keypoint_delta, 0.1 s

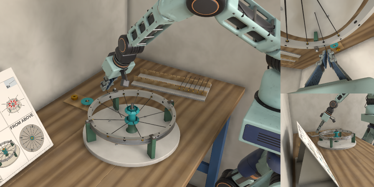R -115 630 1104, -35 82 46, -79 0 -61, 5. Base. Camera 752, 2 51 86, 100 -3 0

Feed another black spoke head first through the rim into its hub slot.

R508508491494496502501496508 B500500500
